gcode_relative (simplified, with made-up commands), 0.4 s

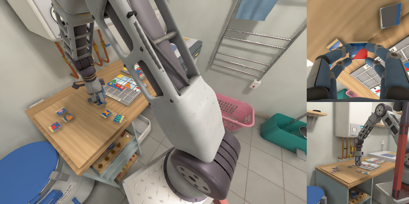R 816 171 874, 0 0 -100, 98 -22 0, 28, tips 18 -20 146, 18 24 147, -18 24 147, -18 -23 147. Base. Camera 291 148 1345, 56 -35 -75, -53 -85 0

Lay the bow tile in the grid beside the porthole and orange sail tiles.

G91 G1 X32.1 Y-100.9 Z-5.2 A-0.1 B0.1 C23.1 S13.5
